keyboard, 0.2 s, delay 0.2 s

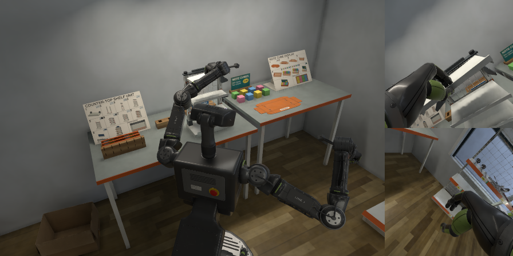R 658 861 952, 7 100 5, 78 -8 62, 42, tips 15 18 124, 24 75 125, 6 75 125, -10 40 66, -21 39 59. L 85 613 1589, -17 84 51, 29 54 -79, 0, tips 15 -40 124, 21 -55 125, 5 -53 125, -13 -53 122, -28 -52 110. Base. Camera 1798, -4 53 85, 100 7 0

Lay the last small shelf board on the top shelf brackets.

L> a1 f4 w2 j1
